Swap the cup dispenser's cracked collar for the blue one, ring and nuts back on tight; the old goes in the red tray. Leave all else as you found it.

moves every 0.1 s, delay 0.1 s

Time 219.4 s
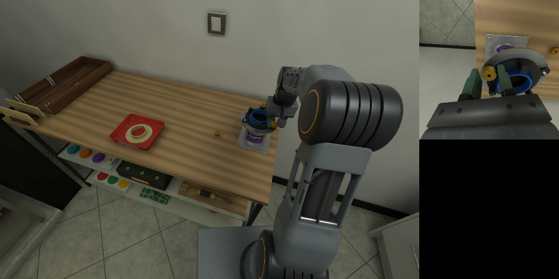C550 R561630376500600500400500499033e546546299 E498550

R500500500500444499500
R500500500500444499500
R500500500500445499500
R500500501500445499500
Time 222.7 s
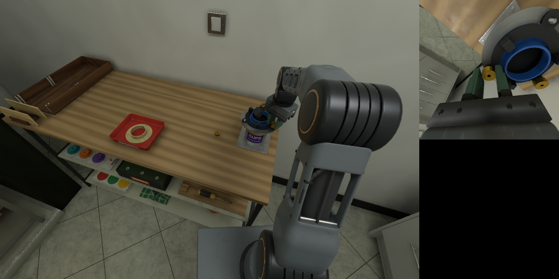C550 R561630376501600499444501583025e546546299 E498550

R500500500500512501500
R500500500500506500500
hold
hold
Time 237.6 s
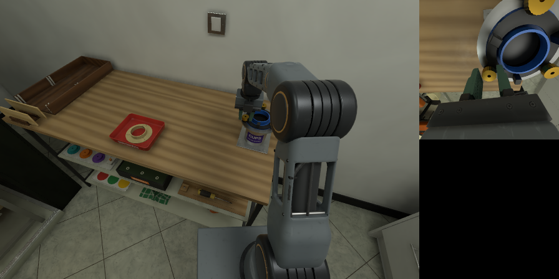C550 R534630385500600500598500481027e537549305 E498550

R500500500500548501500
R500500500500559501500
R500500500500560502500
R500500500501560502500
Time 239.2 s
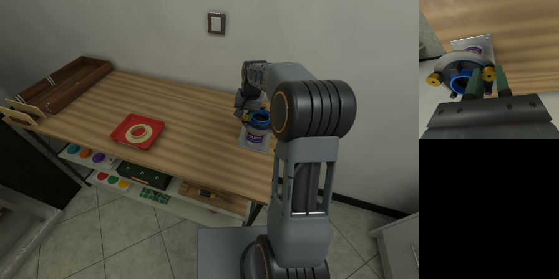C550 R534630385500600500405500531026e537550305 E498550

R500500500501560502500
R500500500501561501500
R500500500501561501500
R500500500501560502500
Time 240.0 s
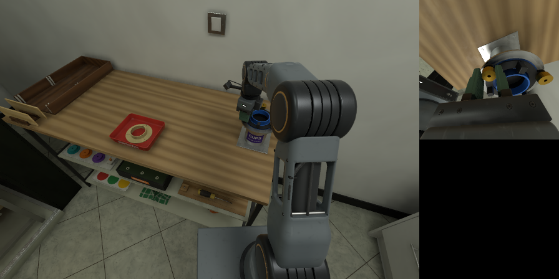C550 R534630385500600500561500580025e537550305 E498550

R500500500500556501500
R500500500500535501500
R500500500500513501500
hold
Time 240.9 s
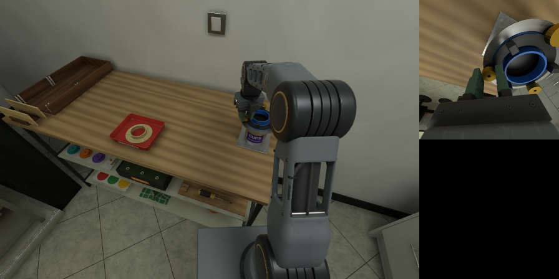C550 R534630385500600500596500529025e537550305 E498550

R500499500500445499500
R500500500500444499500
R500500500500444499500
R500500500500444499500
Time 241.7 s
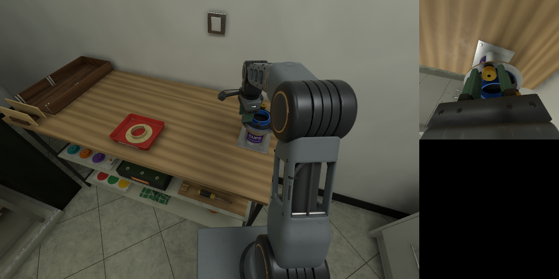C550 R534630385499600500471499596033e537549305 E498550

R500500500499444498500
R500500500499444499500
R500500500500444499500
R500500499500444499500
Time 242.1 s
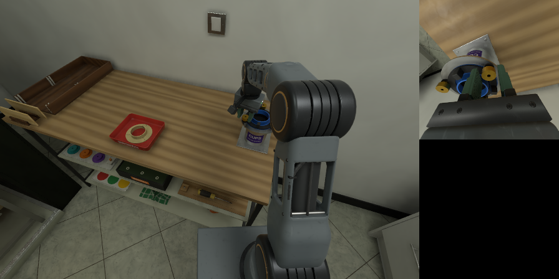C550 R534630385500600500410500543033e537550306 E498550

R500500499500444499500
R500500500500444499500
R500500501500444499500
R500500500500444498500
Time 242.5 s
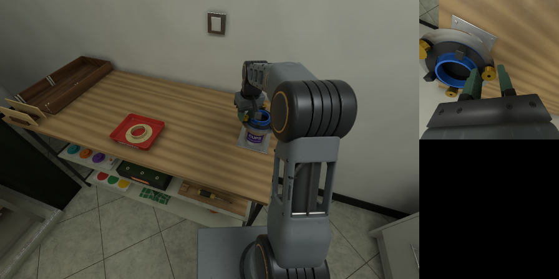C550 R534630385500600500407500462033e537549305 E498550

R500500500500444498500
R500499500500444499500
R500500500499444499500
R500500500499444499500
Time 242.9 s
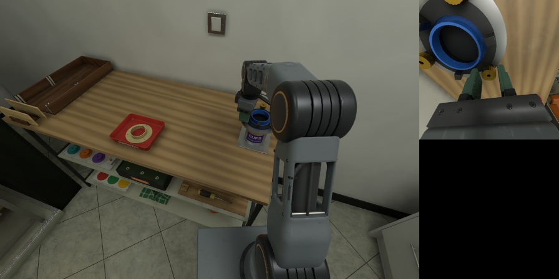C550 R534630385500600500456500410033e537549305 E498550

R500500500500444499500
R500500500500444499500
R501500500500444499500
R500500500500444499500
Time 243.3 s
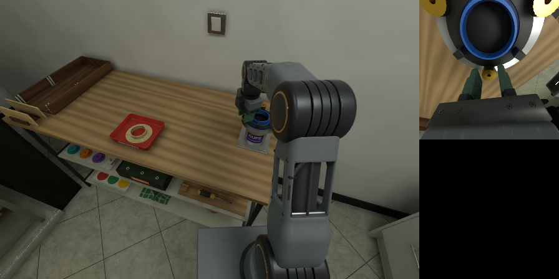C550 R534630385500600500546500411033e537550306 E498550

R500500500500444499500
R500500500500448499483
R500500500500468499500
R500500500500494500500
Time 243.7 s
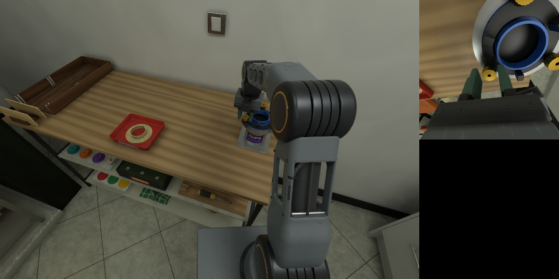C550 R534630385500600500596500473033e537550305 E498550

R500500500500525501500
R500500500500548501500
R500500500501559501500
R500500500501561501500
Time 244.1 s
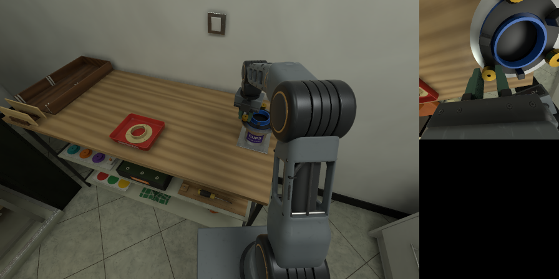C550 R534630385500600500586499448025e537550305 E498550

R500500500501560502500
R500500500501560502500
R500500500501561502500
R500500500501561501500
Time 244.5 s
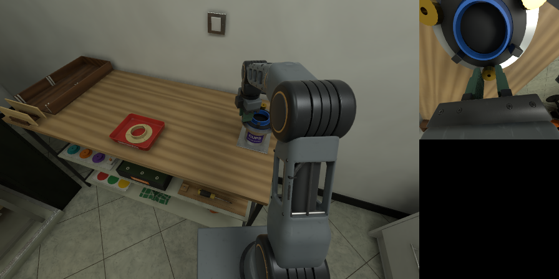C550 R534630385500600500513500401025e537550305 E498550

R500500500501560501500
R500500500500560501500
R500500500500560502500
R500500500501560502500
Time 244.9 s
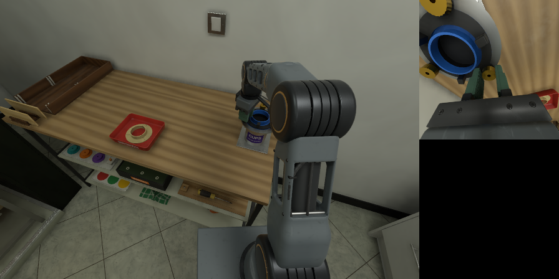C550 R534630385501600500431500428025e537550306 E498550

R500500500500561502500
R500500500500561502500
R500500500500560502500
R500500500501560502500
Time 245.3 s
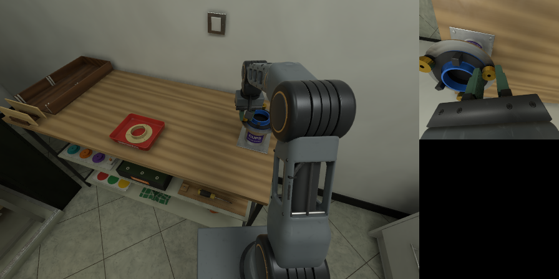C550 R534630385500600500400501509025e537550306 E498550

R500500500501561502500
R500500500501561502500
R500500500501560502500
R500500500501560502500
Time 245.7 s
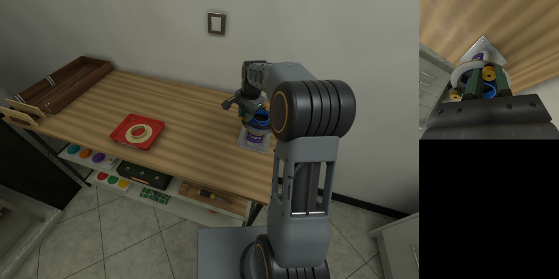C550 R534630385500600500445501584025e537550306 E498550

R500500500501561502500
R500500500501561501500
R500500500501560501500
R500500500501560501500
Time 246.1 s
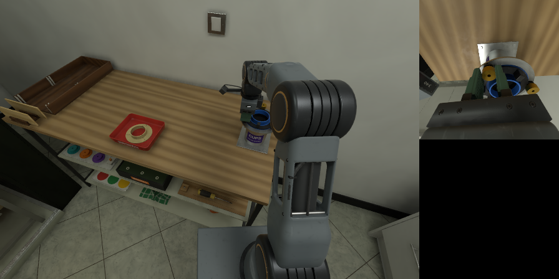C550 R534630385500600500531500595025e537550306 E498550

R500500500501560501500
R500500500500556501500
R500500500500536501500
hold
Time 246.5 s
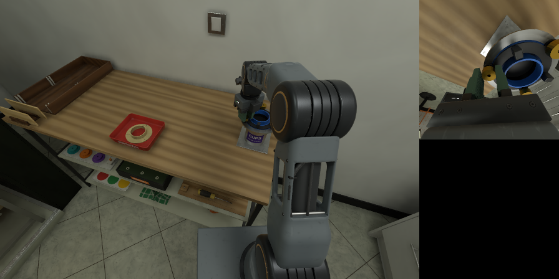C550 R534630385500600500589499546025e537550305 E498550

R500500500500502501500
hold
R500500500500500501510
R500500500500499501508
R500499500500494501500
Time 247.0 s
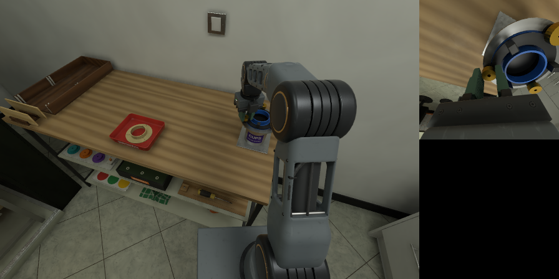C550 R534630385501600500596499526025e537550305 E498550

R500499500500476500500
R500499500500456500500
R500500500500446499500
R500500500500444499500
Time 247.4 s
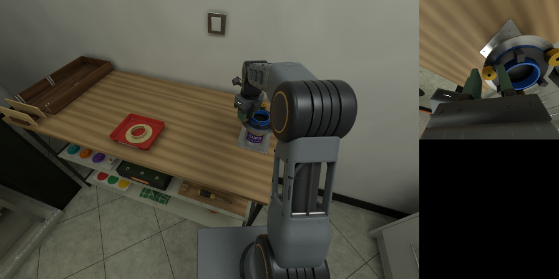C550 R534630385500600500576500565033e537549305 E498550

R499500500499444499500
R500500500499444499500
R500500500500444499500
R500500500500444499500
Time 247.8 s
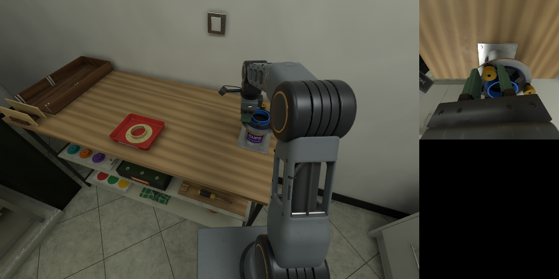C550 R534630385500600500513500599033e537550305 E498550

R500500500500444499500
R500500500500444499500
R500500500500444499500
R500500500500444499500
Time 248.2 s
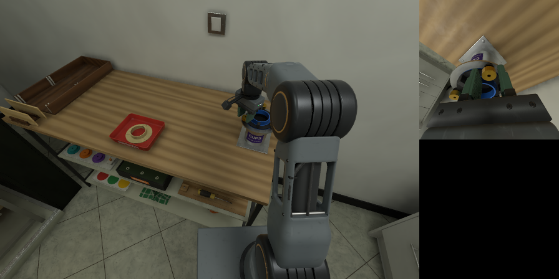C550 R534630385500600500435500576033e537549305 E498550

R500500500499444499500
R500500500499444498500
R500500500500444498500
R500500500500444499500
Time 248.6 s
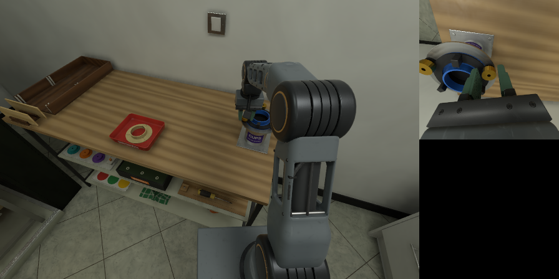C550 R533630385500600500400500493033e537550306 E498550

R500500500500444499500
R500500500500444499500
R500500500500444499500
R501500500500444499500
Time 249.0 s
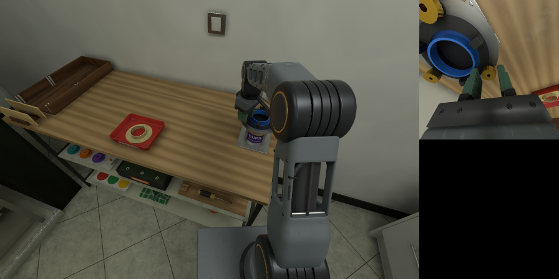C550 R533630385500600500438500421033e537550305 E498550

R501500500500444499500
R500500500500444498500
R500500500500444498500
R500500500499444499500
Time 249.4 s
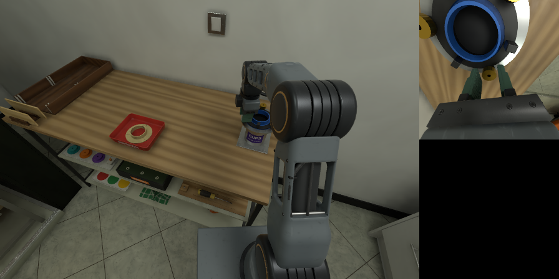C550 R534630385500600500506500400033e537549305 E498550

R500500500499444499500
R500500500500444499500
R500500500500444499500
R500499500500448499484
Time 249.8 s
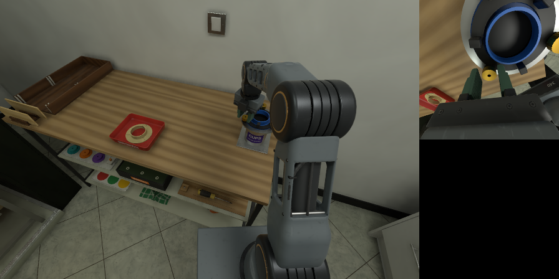C550 R534630385500600500578500438033e537550305 E498550

R500500500500468499500
R500500500500493500500
R500500500500524501500
R500500500500548501500
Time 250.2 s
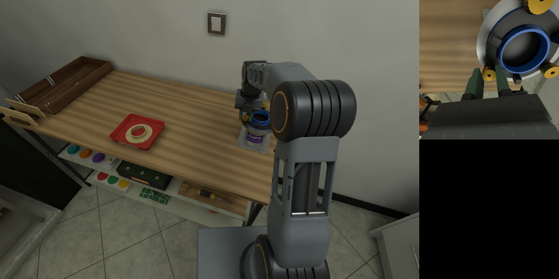C550 R534630385500600500597500476026e537550305 E498550

R500500500501559501500
R500500500501561501500
R500500500501561502500
R500500500501560502490
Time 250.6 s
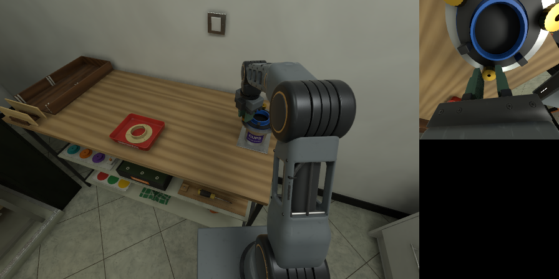C550 R534630385501600500545499411025e537550305 E498550

R500500500501560502500
R500500500501560502500
R500500500501561502500
R500500500500561501500
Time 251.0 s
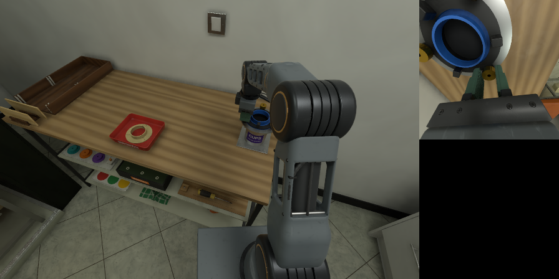C550 R534630385500600500469500405025e537550305 E498550

R500500500500560501500
R500500500500560502500
R500500500500560502500
R500500500500561502500
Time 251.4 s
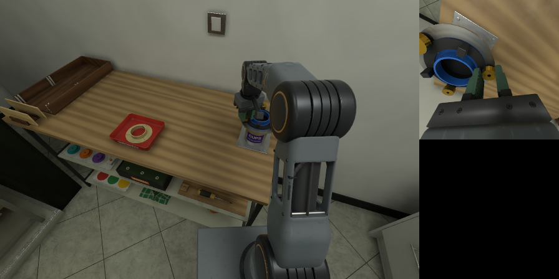C550 R534630385500600500403500475025e537550306 E498550

R500500500500561502500
R500500500501560502500
R500500500501560502500
R500500500501561502500
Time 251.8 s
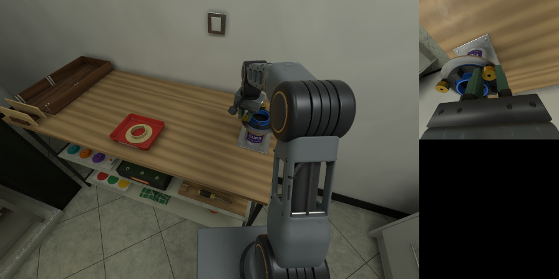C550 R534630385501600500420501560025e537550306 E498550

R500500500501561502500
R500500500501560502500
R500500500501560502500
R500500500501560502500
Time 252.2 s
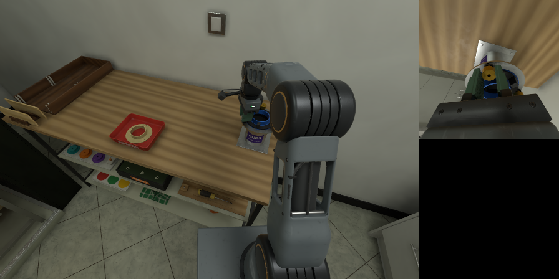C550 R534630385500600499497501600025e537550306 E498550

R500500500501561501500
R500500500501561501500
R500500500501560501500
R500500500501556501500
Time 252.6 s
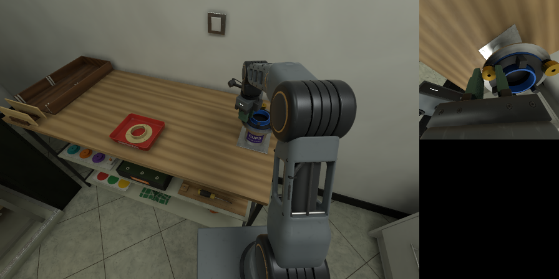C550 R534630385500600500577500564025e537550306 E498550

R500500500500536501500
hold
R500500500500502500500
hold
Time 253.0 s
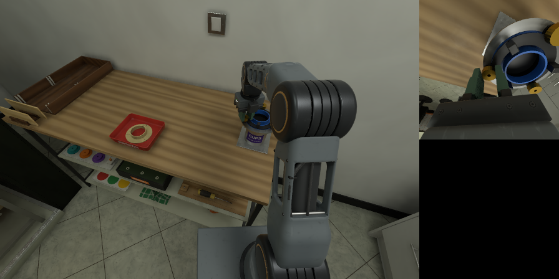C550 R534630385500600500596500527025e537550305 E498550

hold
R500500500500499500510
R500500500500494500508
R500500500500473500500
R500500500500452499500
R500500500500442499500
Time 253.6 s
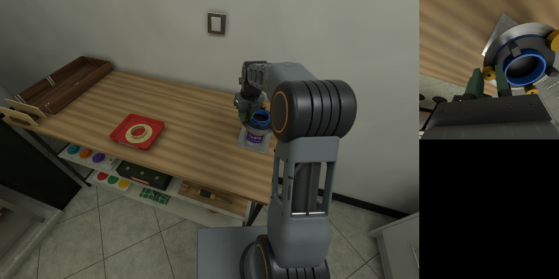C550 R534630385500600500594500534025e537549305 E498550

R500500500500440499500
R500500500500440499500
R500500500500440498500
R500499500500439498500
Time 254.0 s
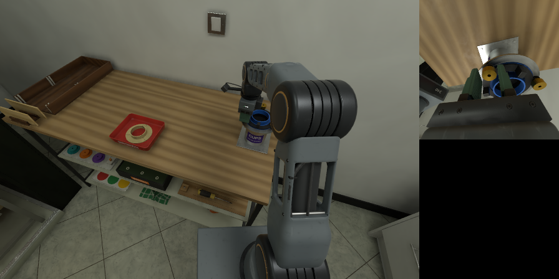C550 R534630385500600500536500593033e537549305 E498550

R500499500499439499500
R500500500499440499500
R500501500500440499500
R500500500500440499500
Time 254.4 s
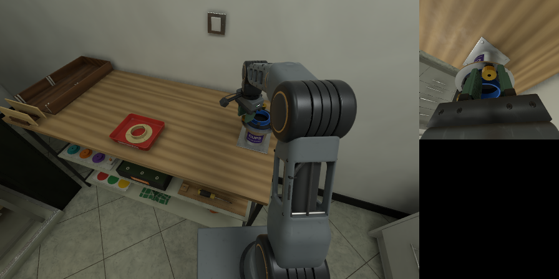C550 R534630385500600500450500586033e537550305 E498550

R500500500500440499500
R500500500500440498500
R500500500500439498500
R500500500499439499500
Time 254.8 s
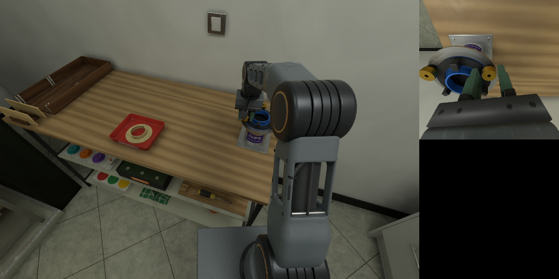C550 R534630385499600500401499515033e537550305 E498550

R500500500499440499500
R500500500500440499500
R500500500500440499500
R500500500500440498500
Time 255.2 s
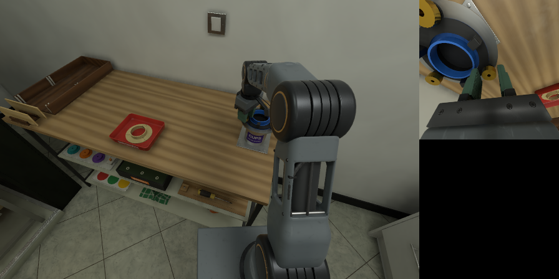C550 R534630385500600500435500424033e537550306 E498550

R500500500500440498500
R500500500500439499500
R501500500500444499479
R501500500500466499500
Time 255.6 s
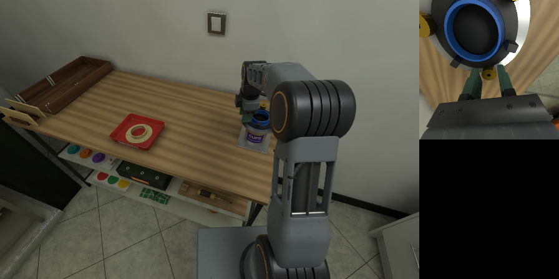C550 R533630385500600500518500402033e537550306 E498550

R500500500500493500500
R499500500500524501500
R500500500500547501500
R500500500500558501500
